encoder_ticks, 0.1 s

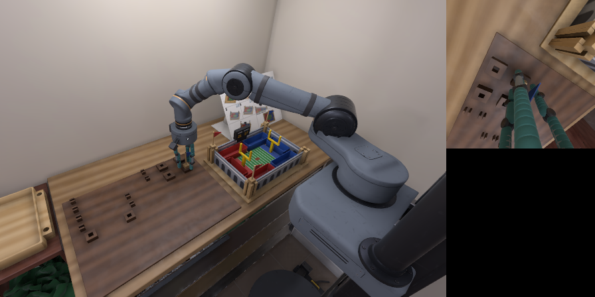R joints 16 -46 74 55 -16 60 29, 630 203 44, -1 0 -100, -26 -97 0, 46. Torso joints 916. Base. Camera -5 547 719, 59 -51 -63, -61 -79 6
2229,1523,2888,2676,1868,2733,2378,46,916,0,0,2048

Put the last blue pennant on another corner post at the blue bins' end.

2230,1523,2888,2677,1868,2733,2377,19,916,0,0,2048
